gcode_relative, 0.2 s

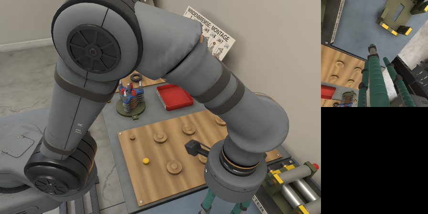R 463 -242 1014, -1 1 -100, -31 -95 0, 59. Base. Camera 254 -409 1549, 27 68 -68, 93 -36 1

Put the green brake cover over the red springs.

G91 G1 X32.9 Y26.5 Z-11.4 A0.0 B0.0 C0.0 S80.4
